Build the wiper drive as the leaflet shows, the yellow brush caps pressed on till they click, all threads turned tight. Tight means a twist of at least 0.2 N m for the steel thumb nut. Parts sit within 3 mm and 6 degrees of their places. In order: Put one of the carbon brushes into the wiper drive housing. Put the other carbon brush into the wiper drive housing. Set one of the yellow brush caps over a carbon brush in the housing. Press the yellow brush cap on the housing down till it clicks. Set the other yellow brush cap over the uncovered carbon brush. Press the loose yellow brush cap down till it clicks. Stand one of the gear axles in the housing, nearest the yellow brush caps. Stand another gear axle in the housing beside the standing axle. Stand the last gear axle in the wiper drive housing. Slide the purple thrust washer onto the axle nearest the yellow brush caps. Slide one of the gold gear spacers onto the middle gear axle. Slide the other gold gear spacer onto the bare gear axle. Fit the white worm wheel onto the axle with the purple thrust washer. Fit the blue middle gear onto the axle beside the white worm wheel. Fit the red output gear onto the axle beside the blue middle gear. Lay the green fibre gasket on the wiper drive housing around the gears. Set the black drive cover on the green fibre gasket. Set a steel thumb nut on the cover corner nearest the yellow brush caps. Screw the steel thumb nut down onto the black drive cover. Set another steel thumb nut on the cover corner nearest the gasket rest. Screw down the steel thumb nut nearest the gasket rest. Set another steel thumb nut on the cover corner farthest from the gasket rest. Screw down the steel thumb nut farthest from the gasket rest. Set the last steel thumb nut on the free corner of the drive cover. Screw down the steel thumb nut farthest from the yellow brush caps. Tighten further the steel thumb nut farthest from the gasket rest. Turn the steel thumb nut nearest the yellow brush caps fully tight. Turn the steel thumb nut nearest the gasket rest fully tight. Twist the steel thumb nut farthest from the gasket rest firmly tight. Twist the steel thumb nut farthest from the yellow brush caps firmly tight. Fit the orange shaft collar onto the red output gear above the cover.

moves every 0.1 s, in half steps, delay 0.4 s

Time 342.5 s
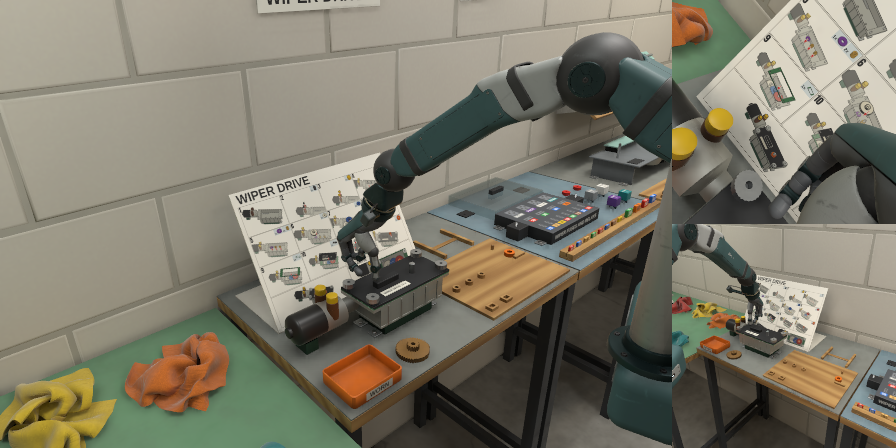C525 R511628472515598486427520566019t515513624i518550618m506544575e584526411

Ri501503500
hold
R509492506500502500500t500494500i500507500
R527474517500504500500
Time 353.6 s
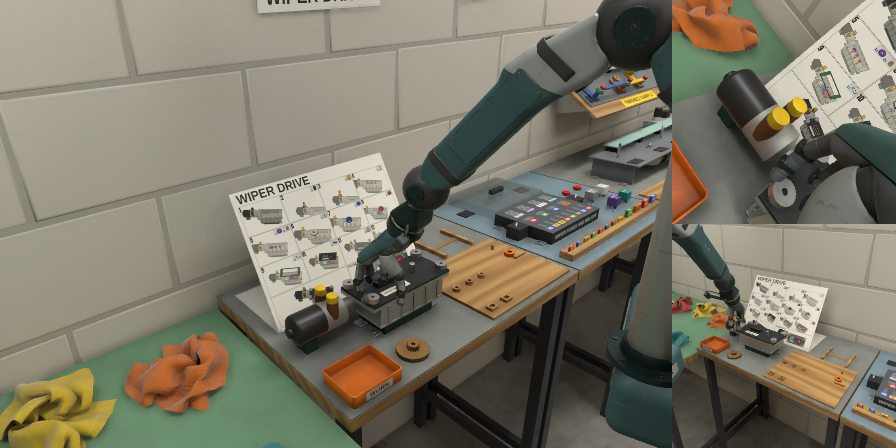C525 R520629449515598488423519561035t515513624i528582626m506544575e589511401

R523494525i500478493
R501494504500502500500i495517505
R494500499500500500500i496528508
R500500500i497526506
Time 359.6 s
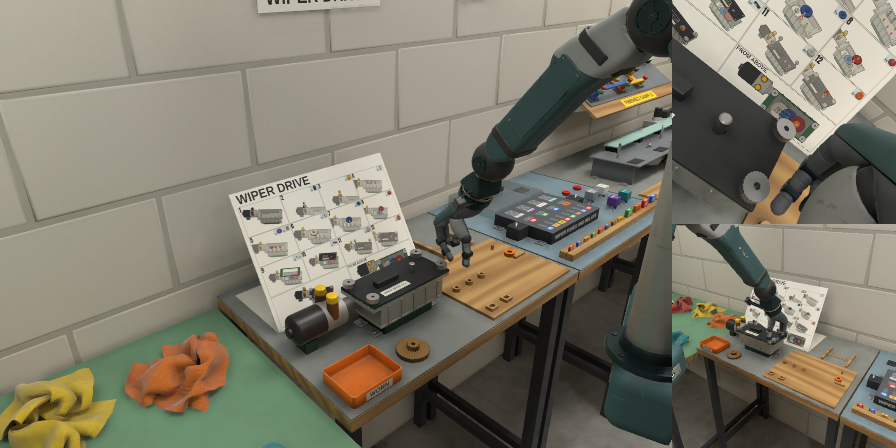C525 R560628483511598482449521584022t515514624i516556621m506544574e607510415

R504498499500500500500i501507501
hold
R510504510501506502500
R535508529502518506500
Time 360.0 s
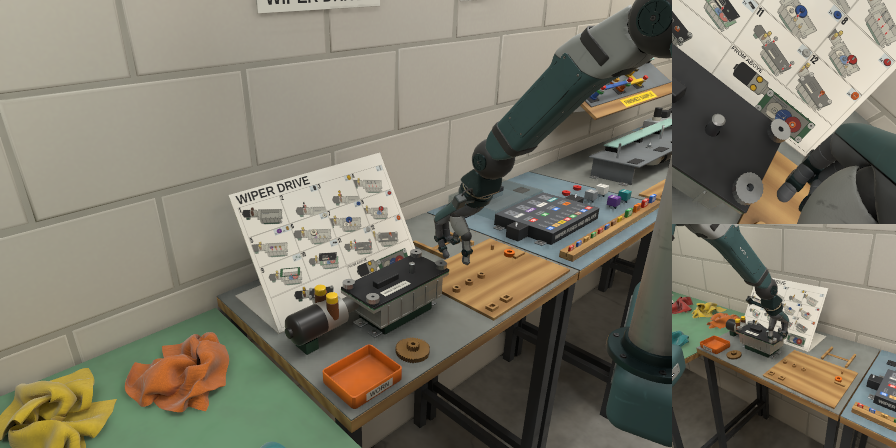C525 R561627484510598482450521584031t515514624i514576625m506544574e607510415

R555514546503528510500t500506500i500495500
R561518557504534512500
R565520559507534513500t500506500i500495500
R569522559508534514500t500504500i500495500
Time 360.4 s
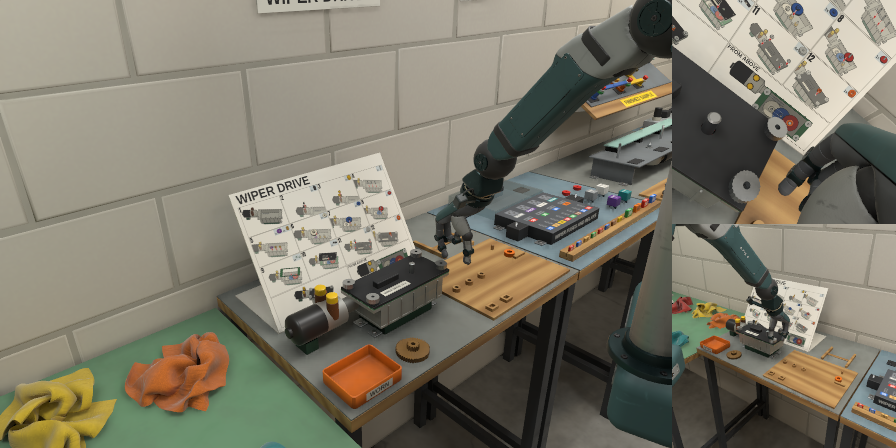C525 R562628485509598482452520586034t515513624i515580626m506544574e607510416

R573522561508534514500t500501500i500497500
R575522564508534514500t501512498i501487497m500500498
R577524566508534514500t500502500i500496500m500500499
R577524566509532513500t501511498i501489498m500500498
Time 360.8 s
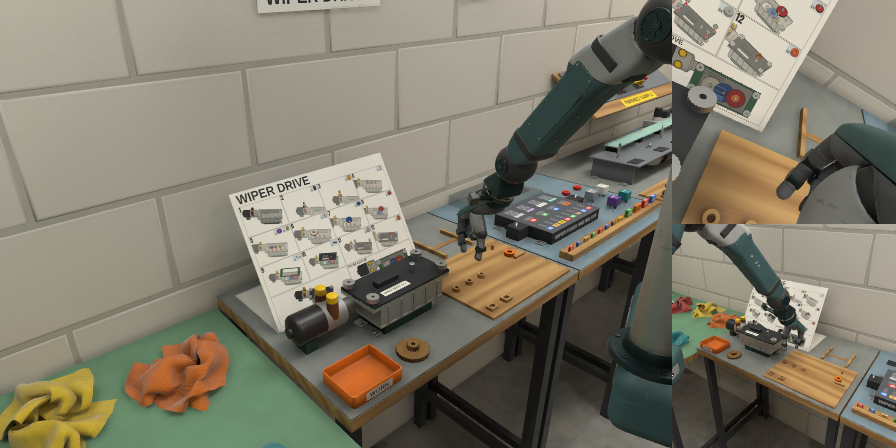C525 R572631495498599484470515594026t515519624i515575626m506544574e612513421

R579524569509532513500t499496501i499505501m500500501
R582524569510532515500
R581526568510532515500m500500502
R573524561509528513500t500497500
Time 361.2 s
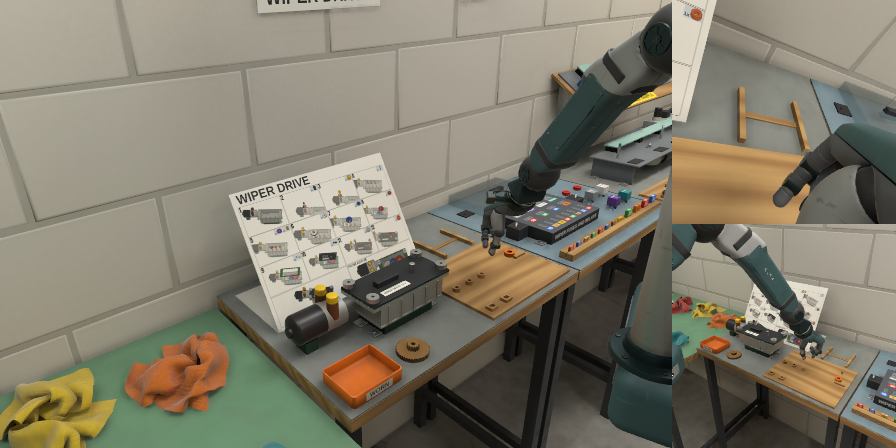C525 R588637510483598492496507600015t516526624i516567625m506544573e618518428

R557518548509520509500
R533508526505510504500i500501500
hold
hold
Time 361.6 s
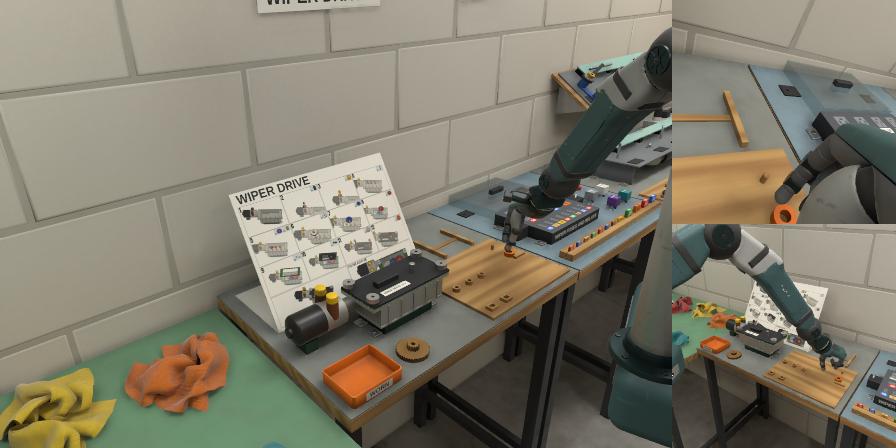C525 R602641523474596502516502599019t515523624i515570625m506544574e626526435

hold
R496514501
R491528504498500501500t500504500i500496500
R491536504
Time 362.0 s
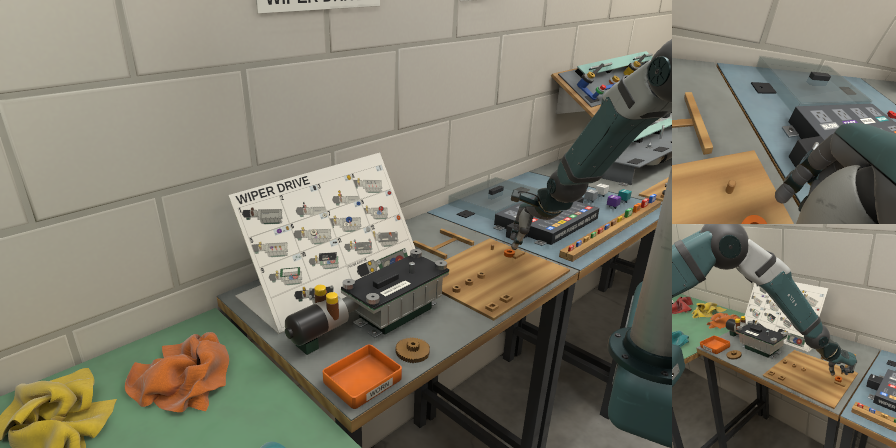C525 R609643530470595508525499597021t515522624i515571625m506544574e629530437

R497532502t500504500i500496500
R500520500t500504500i500495500
hold
Rt500503500i500495500
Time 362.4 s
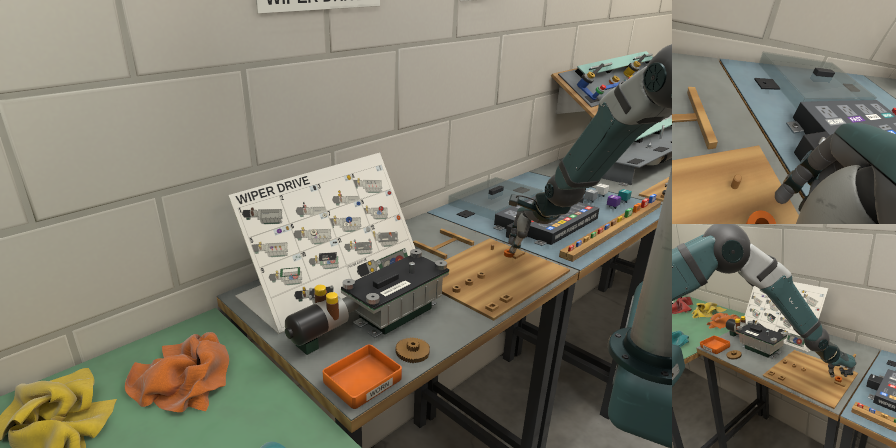C525 R608647531470595508525500597018t515524624i515570625m506543574e628532438

Rt500502499i500497499
R502500499t501507498i501493498m500500498
Rt501512497i502489496m500500497
R499494498t501512497i502489497m500500497
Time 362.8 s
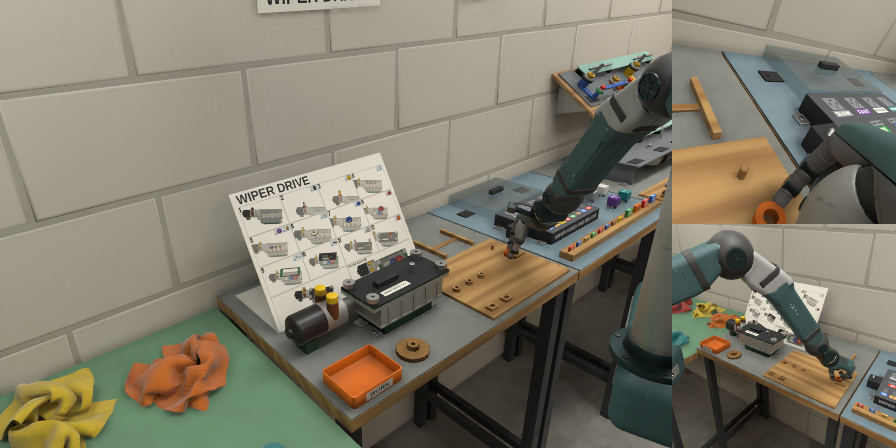C525 R608651531470595508525500597013t515527624i515566626m506544574e628536440

R492468496500498500500t501512497i502489497m500500497
R481442487500496500500i501489497m500500497
R455440468500492500500m500500497
R429450450500486500500m500500497
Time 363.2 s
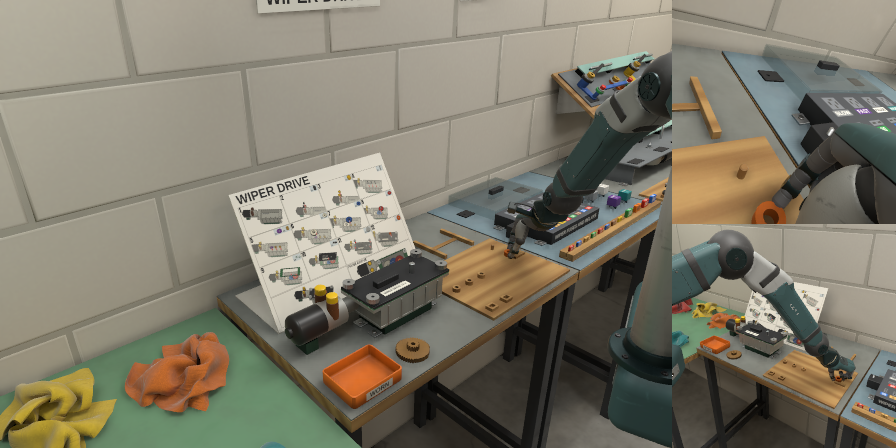C525 R608651530470595508525500597011t515528624i516564625m506544572e628536440

R414462441500484500500
R410468439500482500500m500500497
R410472436498482501500
R407472436498482501500m500500497
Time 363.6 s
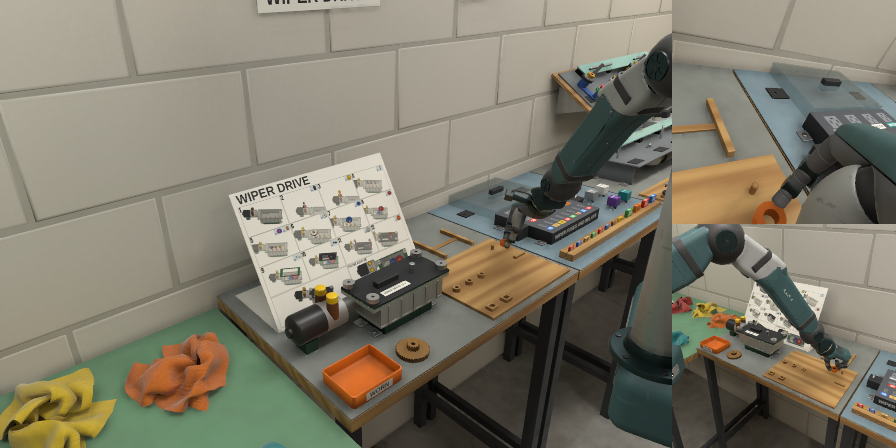C525 R602640526470595507521500598011t515529624i516564625m506544569e626528436

R406470437498480501500
R407470436499480498500
R409470438500480500500m500501498
R409472438498480501500
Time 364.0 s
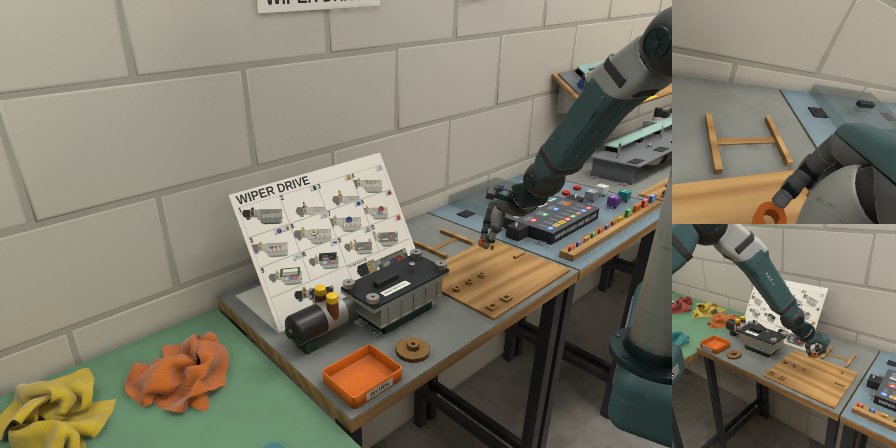C525 R584634513469595503508500600011t515529624i516564625m506544565e619519429

R407472436498480501500
R407472436498480501500
R407472436498480501500
R411476438498480501500
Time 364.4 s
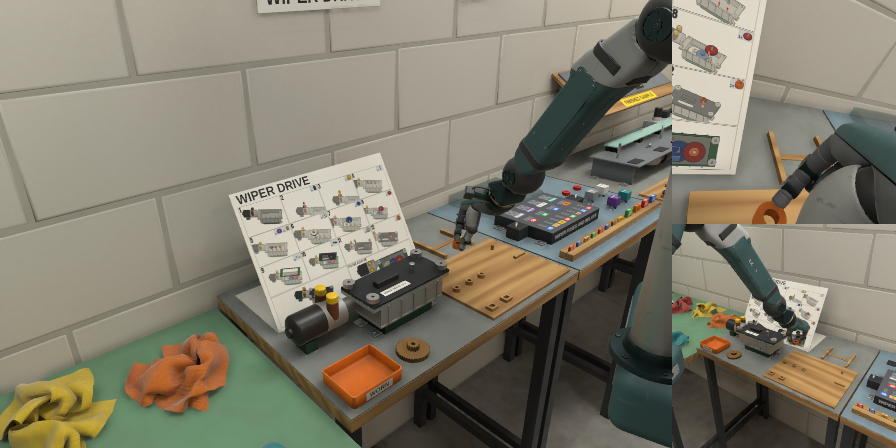C525 R565628500469595499494500600011t515529624i516564625m507544563e612513421

R427496449500484500500
R446514462500488500500
R470518479
R487508492
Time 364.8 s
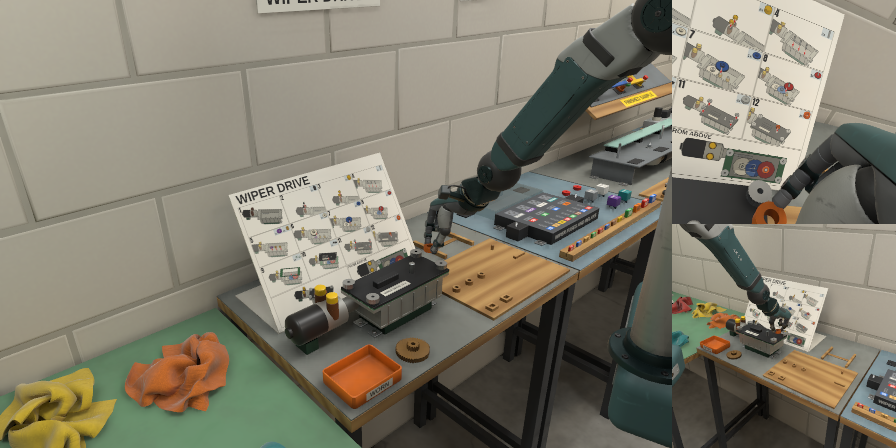C525 R547622487470595493480501598011t515529624i515564625m507545562e606509414

hold
hold
R499500498500500500500
hold
